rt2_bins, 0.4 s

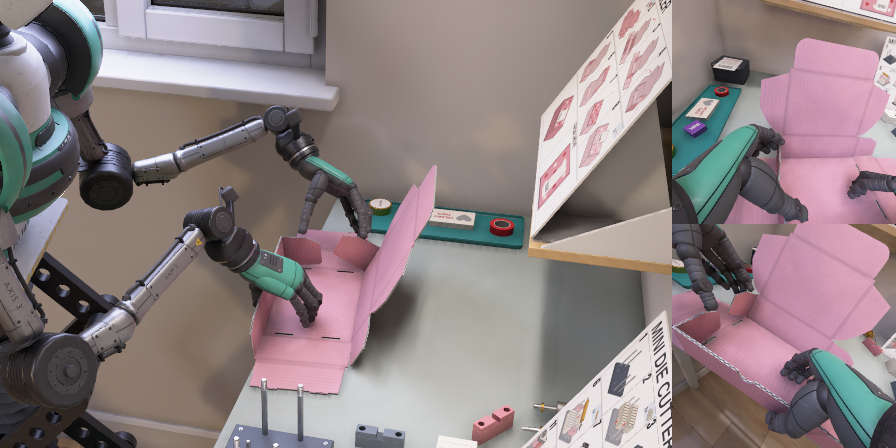R 421 61 819, 0 22 -98, 100 0 0, 55, tips 17 14 124, 21 84 126, 4 85 124, -11 85 121, -28 87 110. L 501 211 886, -3 -70 -71, -99 -7 11, 90, tips 15 6 125, 21 -100 125, 4 -99 125, -13 -100 122, -27 -97 106. Base. Camera 504 -1256 1704, 0 88 -48, 100 1 2

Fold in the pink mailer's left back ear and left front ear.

0 128 128 128 128 128 128 112 128 128 128 128 128 128 129 128 128 129 127 128 128 128 128 114 128 122 128 149 127 16 128 128 128 128 128 128 128 128 128 128 128 128 128 128 128 128 128 128
